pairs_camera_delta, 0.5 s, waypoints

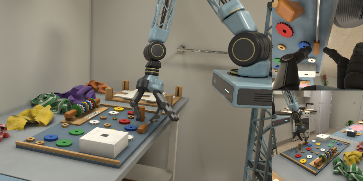R 42 110 1335, -13 99 -5, 94 11 -33, 38, tips 0 -32 176, 30 122 159, 0 29 178, -30 123 159. Camera 1243, 4 -98 -22

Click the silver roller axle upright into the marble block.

position x=-2 y=+17 z=+7 rotation rx=+0.3 ry=-0.8 rz=-0.2 grip=-7 thumb thumb_x=+0 thumb_y=+2 thumb_z=+0 index index_x=+0 index_y=+3 index_z=-3 middle middle_x=+0 middle_y=-1 middle_z=+0 ring ring_x=+0 ring_y=+2 ring_z=-2
